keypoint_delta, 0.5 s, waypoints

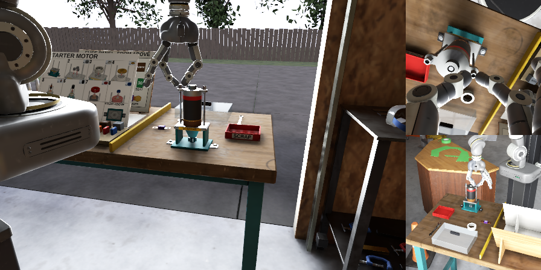R -67 120 831, 0 100 0, -100 0 -7, 5, tips 0 -15 175, 30 97 176, 0 13 178, -30 96 176. Base. Camera 329, 0 34 94, 100 -1 0

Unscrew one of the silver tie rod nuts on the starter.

R500499501501501475501501524t500496500i500498501m500503500r500500500 B500500500
